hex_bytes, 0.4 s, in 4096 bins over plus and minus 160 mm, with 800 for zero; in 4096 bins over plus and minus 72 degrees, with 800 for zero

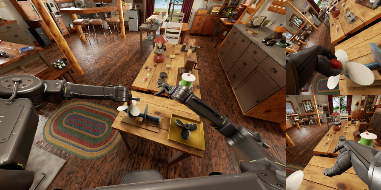R 93 445 439, -65 71 28, 40 0 92, 40, tips 13 3 104, 13 75 105, 5 37 62, -8 34 55, -18 33 50. L -91 494 384, 1 100 -1, 1 -1 -100, 28, tips 12 -19 105, 21 -58 106, 6 -60 105, -8 -34 55, -18 -33 50. Base. Camera 715, 0 74 67, 100 1 0

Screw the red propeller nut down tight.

80080080080080080081680080080080080080080080080080080080080080080080180280F7FD8067B8E1581C6F179C7E58877D07F489B7D58008017EA7FE8007ED800800800
